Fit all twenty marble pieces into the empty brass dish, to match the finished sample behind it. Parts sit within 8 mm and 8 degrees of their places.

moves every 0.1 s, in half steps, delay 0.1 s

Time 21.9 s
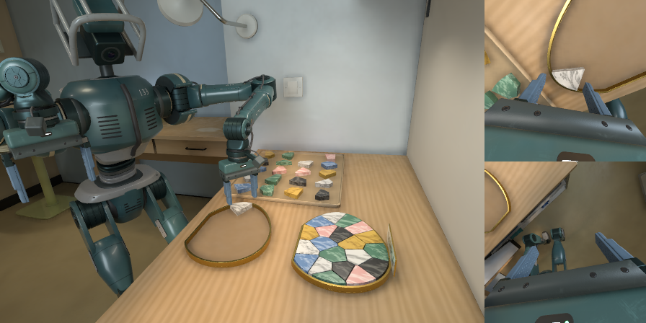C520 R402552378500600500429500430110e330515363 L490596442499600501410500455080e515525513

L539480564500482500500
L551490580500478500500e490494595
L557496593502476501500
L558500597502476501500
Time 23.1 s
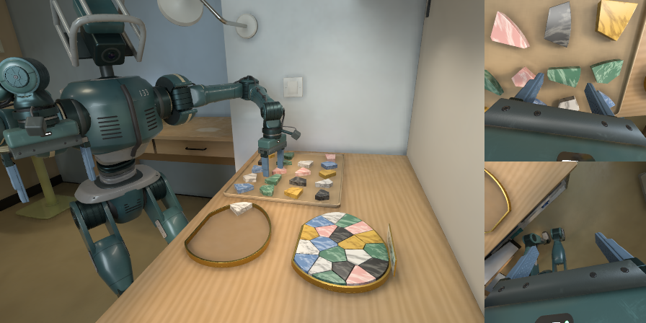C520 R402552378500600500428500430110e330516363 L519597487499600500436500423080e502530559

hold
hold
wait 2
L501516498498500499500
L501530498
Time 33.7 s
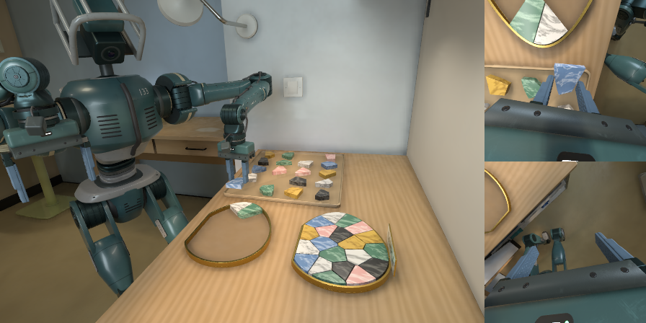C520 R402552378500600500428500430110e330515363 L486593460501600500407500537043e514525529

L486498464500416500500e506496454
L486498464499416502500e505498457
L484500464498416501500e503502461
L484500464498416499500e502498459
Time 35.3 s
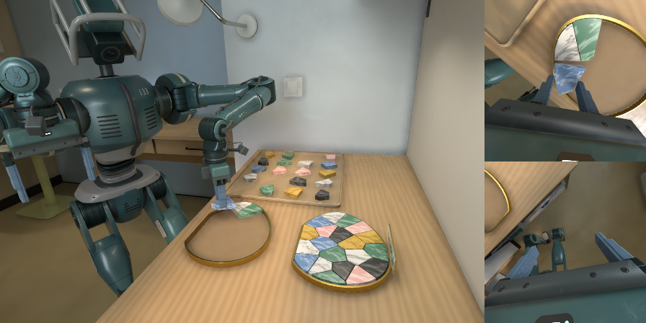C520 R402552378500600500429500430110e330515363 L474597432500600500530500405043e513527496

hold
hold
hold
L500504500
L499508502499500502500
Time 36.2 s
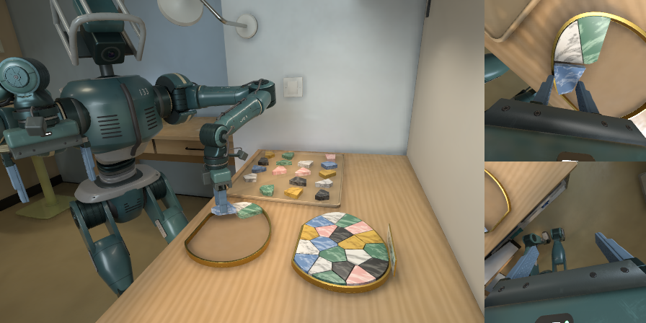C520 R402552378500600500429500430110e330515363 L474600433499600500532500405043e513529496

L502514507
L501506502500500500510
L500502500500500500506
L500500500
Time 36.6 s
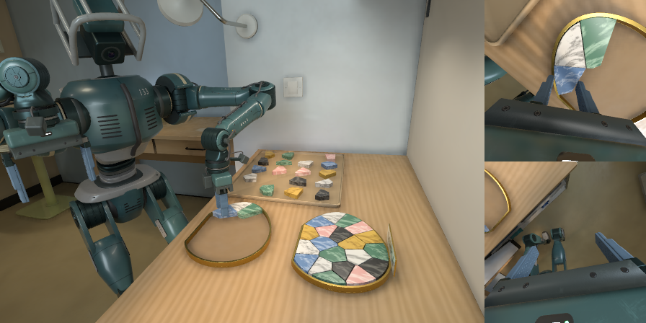C520 R402552378500600500429500430110e330515363 L475603433499600500531500405050e513530496

hold
hold
hold
L500484500
L501470502501500498520
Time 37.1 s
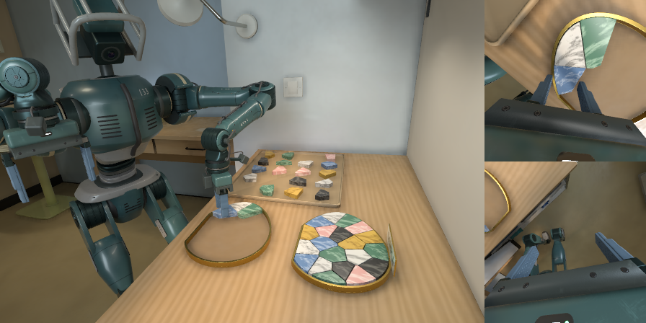C520 R402552378500600500429500430110e330515363 L475603434499600500531500405049e513530497

L511462512501502498500
L527460523500504500500
L546468541499506502500e509480566
L562480557500508500500e509484586
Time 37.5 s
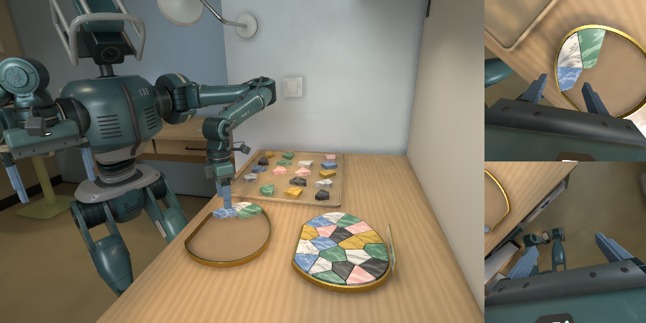C520 R402552378500600500429500430110e330515363 L479594437500600500529500404069e514525505

L579490570500510500500e503494599
L591498580500512500500
L595500585500512500500
L593500585502512499500
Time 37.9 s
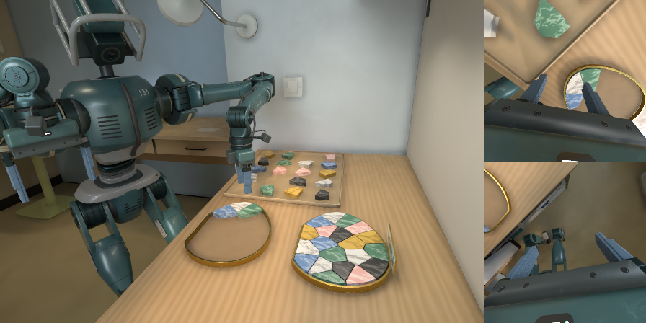C520 R402552378500600500429500430110e330515363 L497592453500600499521499402069e514526530

L594500583502514499500
L594502583500514500500
L595502585500512500500
L595500585501512498500
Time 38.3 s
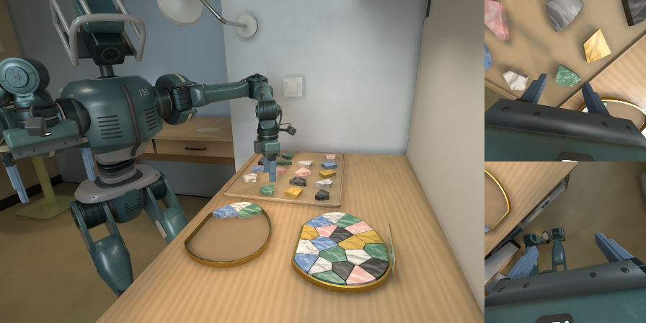C520 R402552378500600500429500430110e330515363 L518592472499600499512499401069e508528548

L593500585502512499500
L594500583502512499500
L596500584500514500500
L593500585500514500500
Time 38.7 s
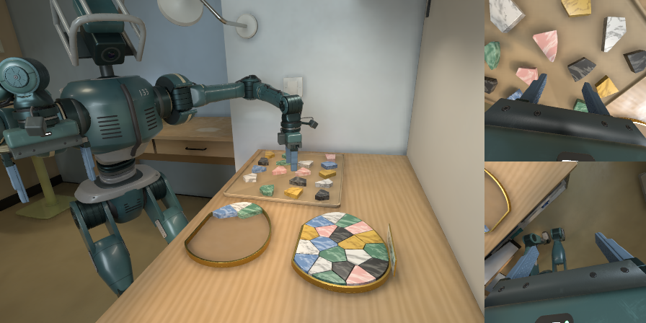C520 R402552378500600500428500430110e330515363 L540592491500600500502500400069e503529557

Re500500500 L593500585501512498500e496494507
L596500584501512498500
L596500582501512498500
L592504582501512498500
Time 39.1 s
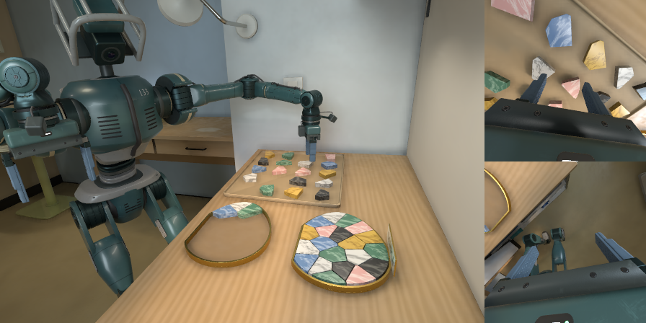C520 R402552378500600500429500430110e330515363 L561592509499600499493499400069e504529556

L587508577501512498500
L582516569501512498500
L567520554501510498500
L549520538502506499500
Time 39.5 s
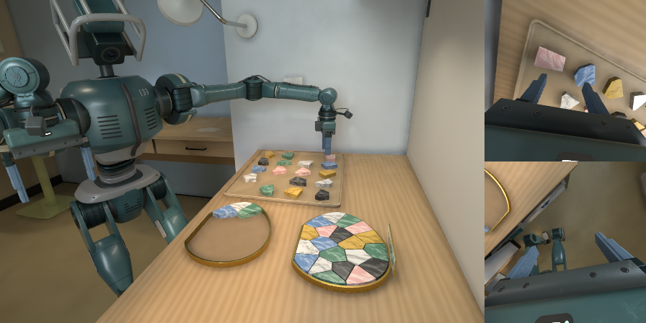C520 R402552378500600500429500430110e330515363 L580595526499600499484499401069e509530546

L531516522502504499500
L516514509
hold
L502504499501500498500
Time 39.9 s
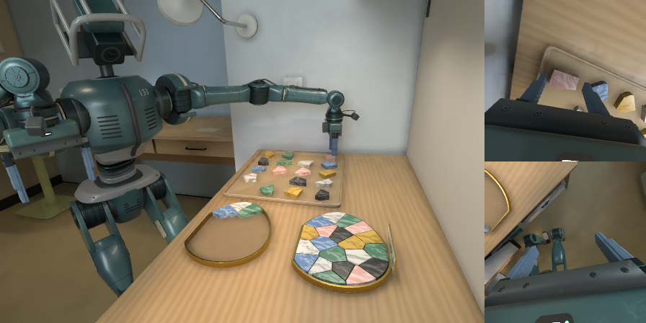C520 R402552378500600500428500430110e330515363 L585598531499600500482500402069e511533539

hold
hold
L502514499
L502526499
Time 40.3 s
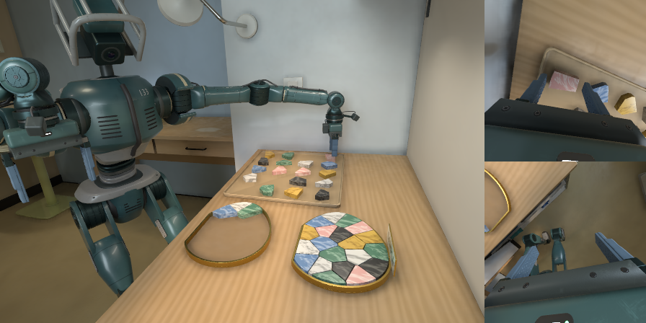C520 R402552378500600500429500430110e330515363 L586599531500600500482500402069e512533538

L501522498
L500512500500500500496
hold
L500502500500500500496
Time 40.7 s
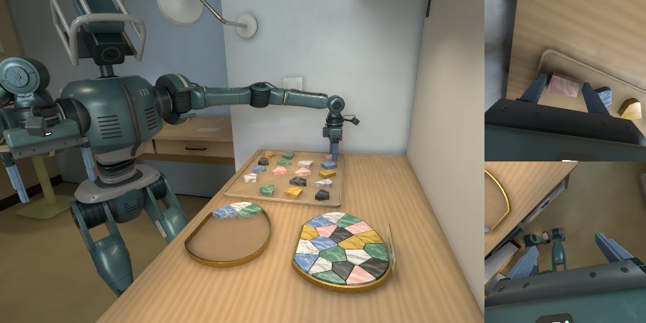C520 R402552378500600500429500430110e330515363 L586603531500600500482500402065e512535537

hold
L500500500500500500496
hold
L500500500500500500496
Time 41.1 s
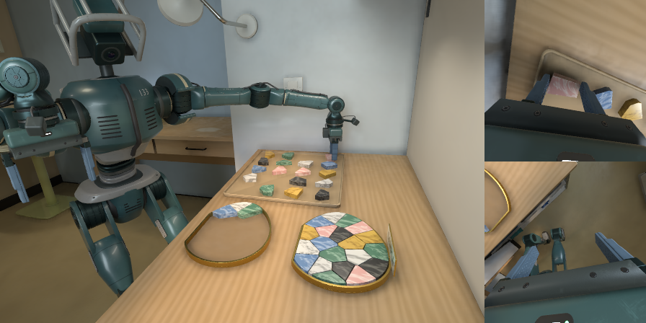C520 R402552378500600500429500430110e330515363 L586603531500600500482500402058e512535537

hold
L500498500
L500486500
L499470498
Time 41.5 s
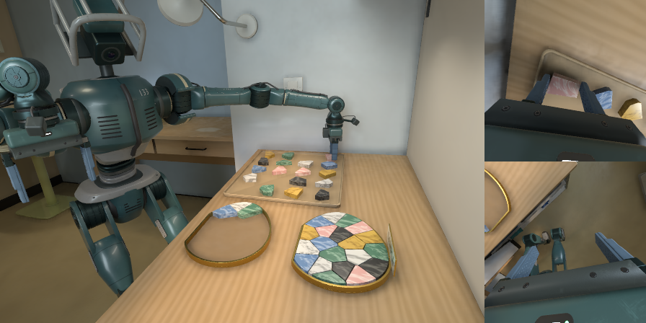C520 R402552378500600500429500430110e330515363 L586602531500600500482500402058e512534538

L490462486499504502500e494472521
L478460475499508502500
L463466455500512500500
L450478437500516500500
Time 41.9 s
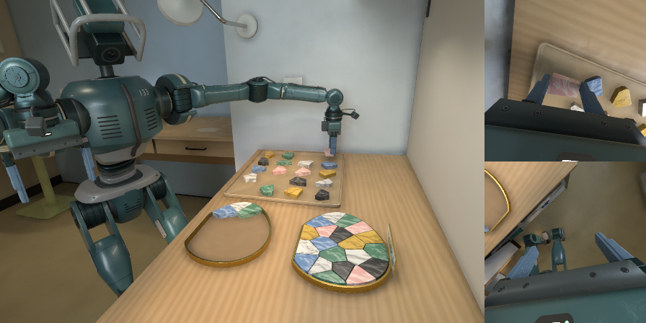C520 R402552378500600500428500430110e330515363 L581594525500600500476500403058e509529545

L438488421499520502500
L431496410499524502500
L427500405499526502500
L425500402499526502500
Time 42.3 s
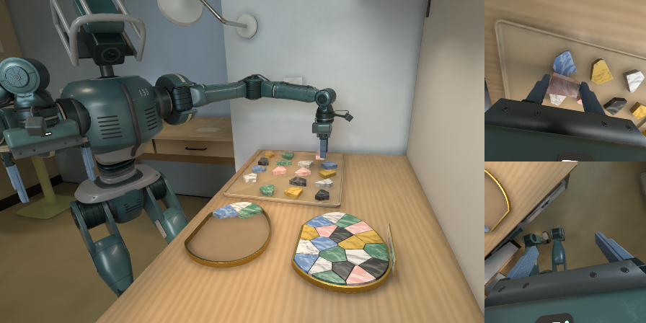C520 R402552378500600500429500430110e330515363 L566592506500600501460501408058e507528551

L425500402499524502500e503492489
L425500404499524502500e511492478
L427500403498526499500e513494472
L427500405498526499500e514492467
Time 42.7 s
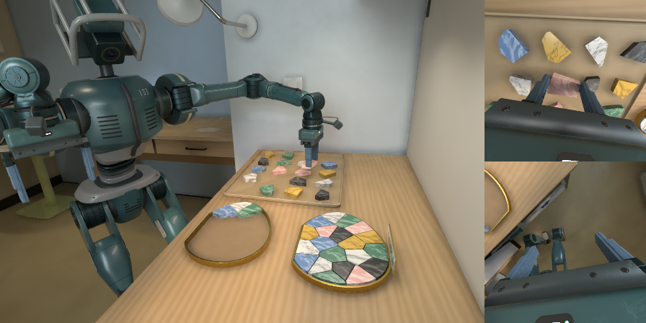C520 R402552378500600500429500430110e330515363 L549593485500600500443500418058e508527547

L427500405499526502500
L427500405499526502500
L427500405499524502500
L427498405500524500500
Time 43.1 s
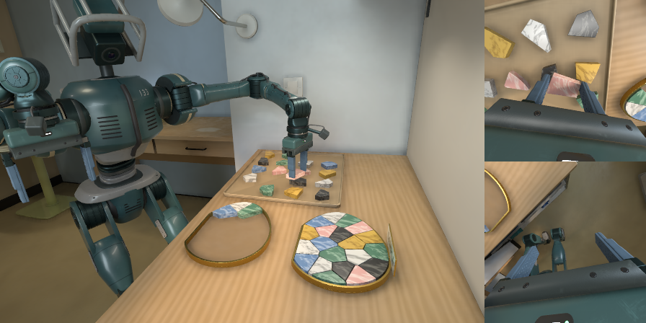C520 R402552378500600500429500430110e330515363 L533592464500600500428500430058e513526535

L427500405500526500500e516490421
L427500405499526502500
L427498405498524501500
L428500407498524499500
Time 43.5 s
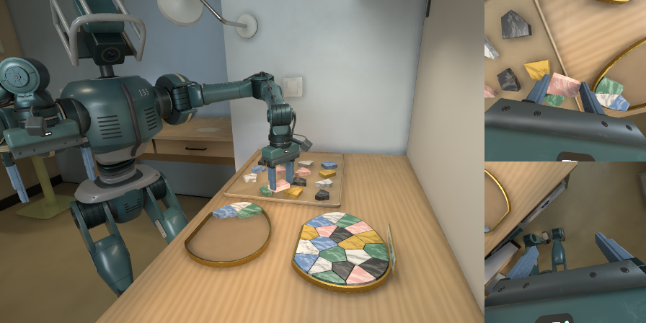C520 R402552378500600500429500430110e330515363 L516593442499600500416500446058e515525517

L433504413500524500500
L437510420500522500500e491502414
L451516435498516499500e489504432
L464518454498512499500e490506451
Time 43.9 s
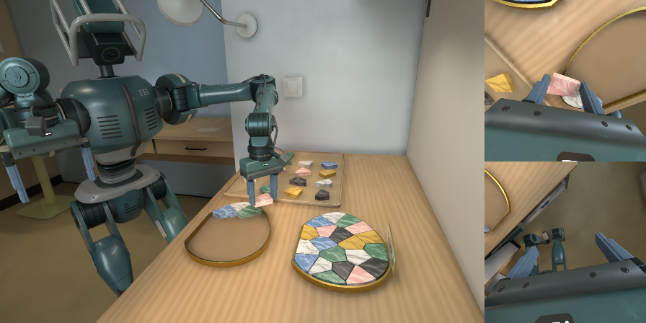C520 R402552378500600500429500430110e330515363 L502595425500600500408500460058e513526498

L477516472
L490512486500504500500
L497506495
hold
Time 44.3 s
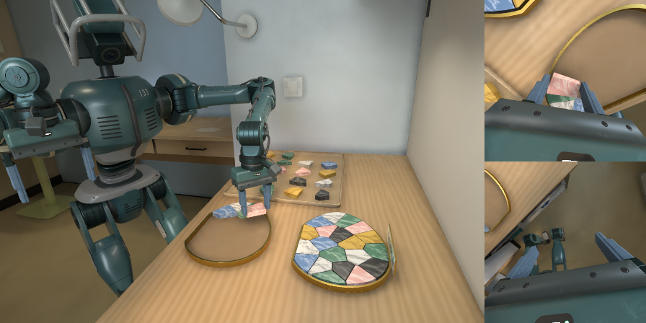C520 R402552378500600500429500430110e330515363 L499598421500600500407500464058e512527494

L500500500
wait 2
L500504500
L501508498
L501510498
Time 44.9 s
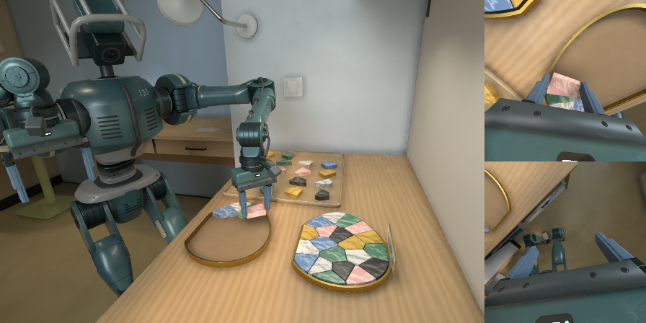C520 R402552378500600500429500430110e330515363 L499599421500600500407500464058e512528493

L500512500
L499518504
L500520506
L503514505
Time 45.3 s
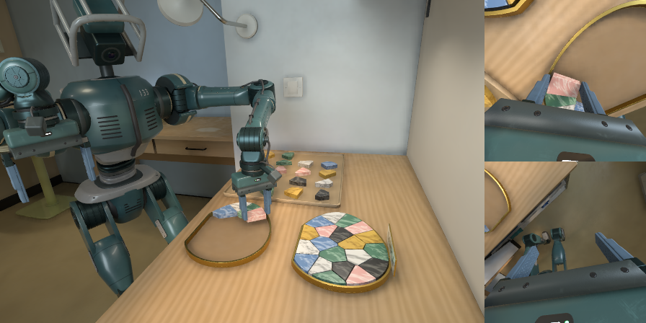C520 R402552378500600500429500430110e330515363 L499602421500600500407500464058e512529494

L503506503500498500510
L502500501500498500506
L500500500
hold
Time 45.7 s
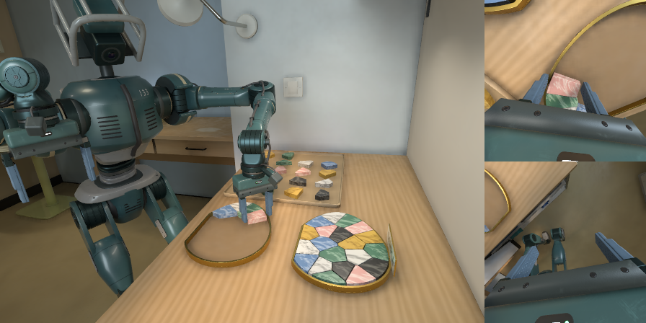C520 R402552378500600500429500430110e330515363 L499603422500600500407500463064e512530494

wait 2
L500486500
L500470500502502501509
L506460508502512501500
L514460517500524500500
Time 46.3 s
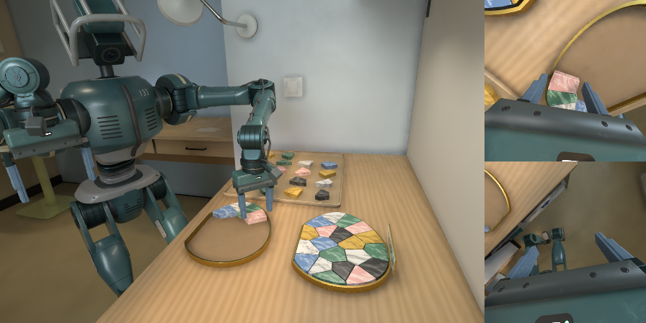C520 R402552378500600500429500430110e330515363 L500598422500600501406500467073e512527495

L527468529500542500500e507480533
L536478538499558502500e508486542
L544490549499572502500e509496553
L550498557500582500500e508504557
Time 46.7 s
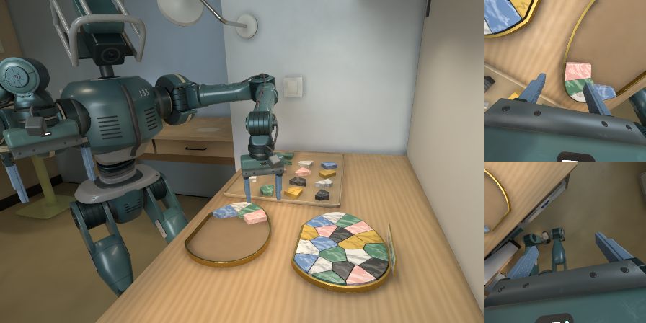C520 R402552378500600500429500430110e330515363 L508592430499600500400499508073e514525505

L553502560500588500500e505506558
L553500558500588500500e502500555
L553500558500588500500
L552502557500588500500
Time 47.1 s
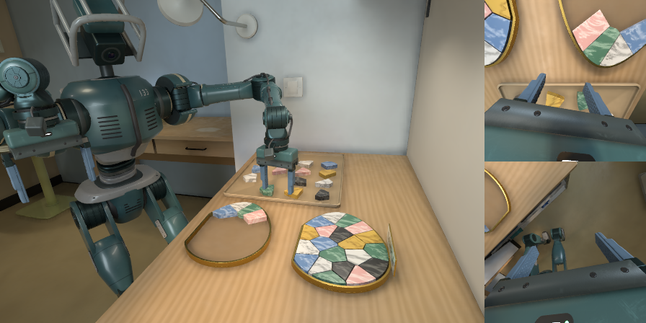C520 R402552378500600500429500430110e330515363 L519592444500600500427499568073e515525518

L548508554500582500500
L546516549500574500500
L536520540500560500500e496502526
L527520529500544500500
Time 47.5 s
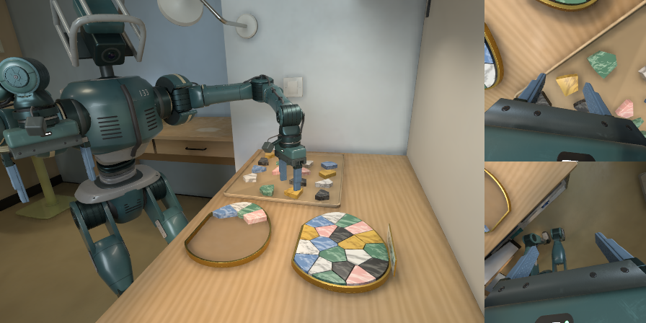C520 R402552378500600500429500430110e330515363 L529596454499600501474499597073e514527527

L516516517500528500500
L508514509500514500500
L505508504
hold
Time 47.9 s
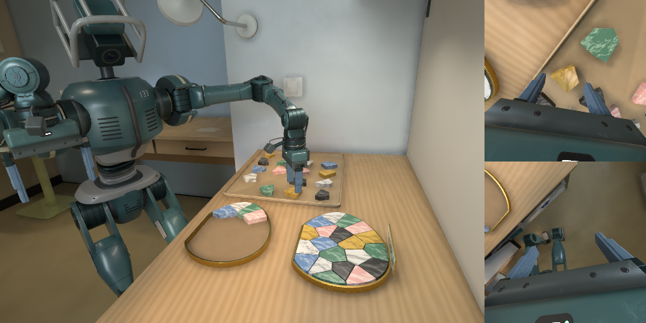C520 R402552378500600500428500430110e330516363 L532598457499600500488499599073e514528528

L500500500500500500500
hold
L498502499
L498514499501500498500
L498526499
L498524501499500498500
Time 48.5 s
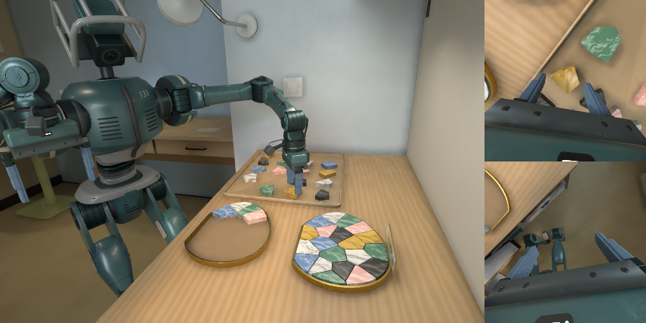C520 R402552378500600500429500430110e330516363 L531601457500600501488499599073e514529528

L500514500499500498496
R500500500 L500506500500500500500
L500502500
L500500500500500500496
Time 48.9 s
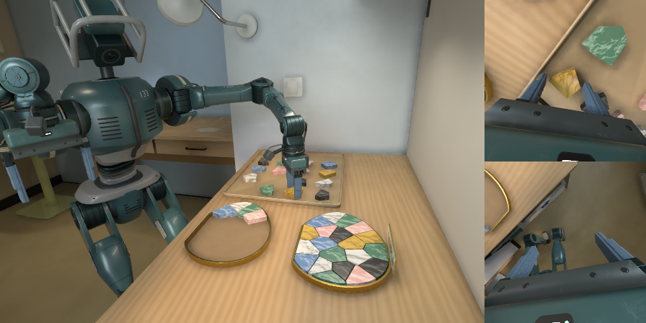C520 R402552378500600500429500430110e330516363 L531603457501600500488500599069e514530528

hold
L500498500500500500496
hold
L500500500500500500496
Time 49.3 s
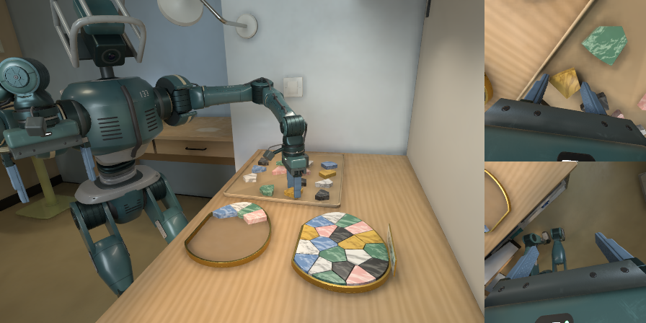C520 R402552378500600500429500430110e330516363 L531603457501600500488500599062e514530528

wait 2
L500498500
L500486500
L499470498500498500500
L496460493500490500500
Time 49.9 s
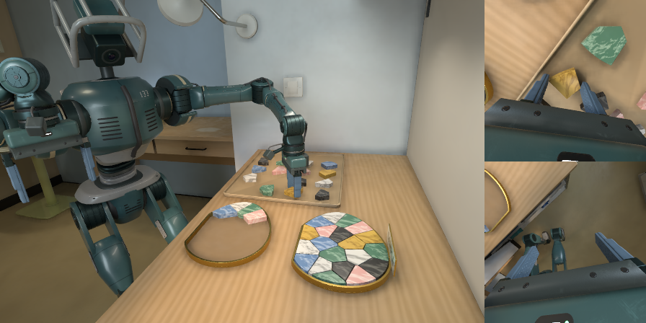C520 R402552378500600500429500430110e330516363 L531601457501600500488500599061e514529528

L490460486500478500500
L482468476500462500500
L475476465500446500500e504488474
L470488455500432500500e504486459
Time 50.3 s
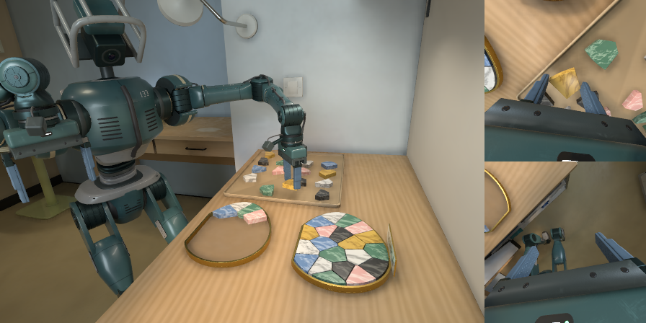C520 R402552378500600500429500430110e330515363 L528593453501600500466500594061e515526525

L465498450500422500500
L466500448500418500500
L464498447498416499500
L463500449498416499500
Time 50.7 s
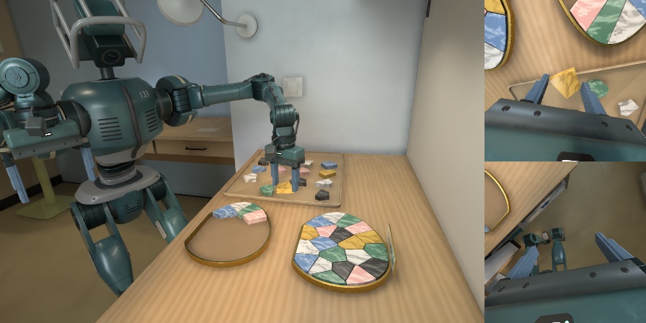C520 R402552378500600500429500430110e330516363 L521593442501600501419500559061e515526514

L464500447498416499500e497492447
L464500447500416500500
L464498447500418500500
L463500449498418499500
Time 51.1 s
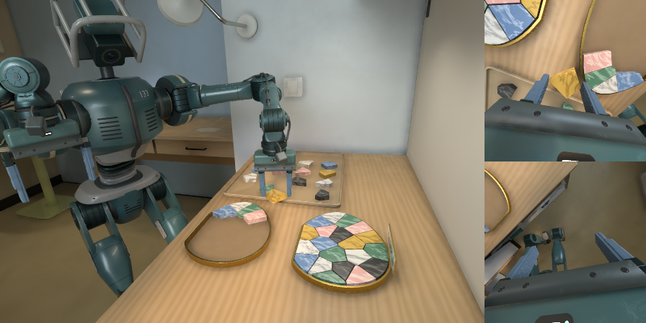C520 R402552378500600500429500430110e330516363 L512593430501600501400501498061e514525502

L465500450498418499500e490498451
L466504452498422499500e488496450
L470510455500428500500e487500454
L475516465500444500500e488504463
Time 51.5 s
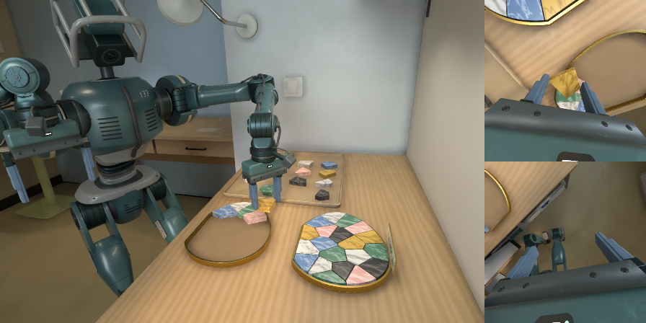C520 R402552378500600500429500430110e330516363 L505593419501600500419501441061e511525491

L481518473498458499500
L490516484498474499500
L494514492500488500500
hold
